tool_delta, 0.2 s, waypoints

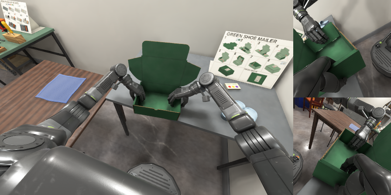R 172 579 389, -9 99 -11, -98 -6 20, 33, tips 15 23 123, 21 68 125, 4 75 125, -12 79 122, -27 71 109. L -69 603 442, -7 99 -10, -97 -4 24, 3, tips 18 -47 122, 20 -65 124, 4 -66 123, -12 -65 121, -28 -88 110. Base. Head 20 51. Camera 625, -1 79 61, 100 1 0

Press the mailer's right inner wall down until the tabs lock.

R499497505501500500489t500508499i500494499m500497500r500498500l500498500 L500500504499501499497t503466477i500520492m500507497r500504499l500499500 B500500500 E501499
